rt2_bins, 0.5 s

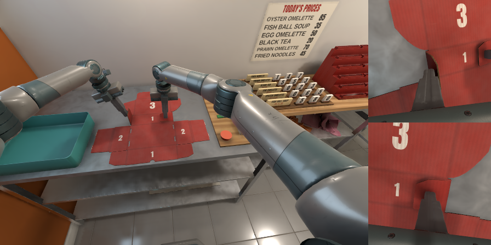R 762 11 841, 0 4 -100, 0 -100 -4, 0. L 760 212 881, 0 -30 -95, 0 -95 30, 0. Base. Head -7 46. Camera 135 -9 1429, 69 -9 -72, -13 -99 0

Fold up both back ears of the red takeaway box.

0 129 100 167 138 128 128 255 128 90 93 171 128 128 255 128 128 128 128 128
